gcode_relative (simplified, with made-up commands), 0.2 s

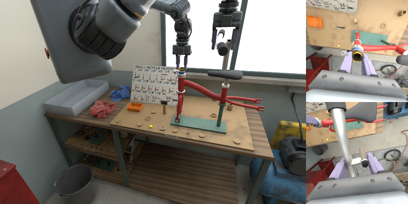R 514 -241 539, 0 0 -100, 64 -77 0, 61. L 508 1 391, 0 0 -100, 61 -79 0, 31. Base. Camera -79 -694 698, 42 75 -50, 85 -52 -6

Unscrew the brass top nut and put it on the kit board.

T1 G91 G1 X0.0 Y0.0 Z0.0 A0.0 B0.0 C0.0 S51.0
T2 G91 G1 X0.1 Y-0.3 Z1.1 A-0.2 B0.0 C22.6 S0.0
